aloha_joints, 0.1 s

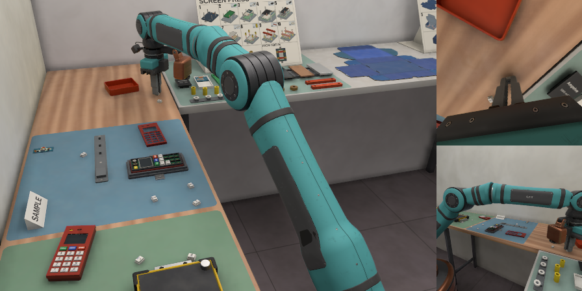R joints 48 42 51 0 87 144, 723 -728 838, 0 0 -100, -20 -98 0, 8. Camera 267 543 1372, 16 -86 -49, -98 -18 0
[0.834, 0.730, 0.895, 0.004, 1.513, 2.507, 0.08]

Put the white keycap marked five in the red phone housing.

[0.834, 0.732, 0.888, 0.004, 1.519, 2.508, 0.07]
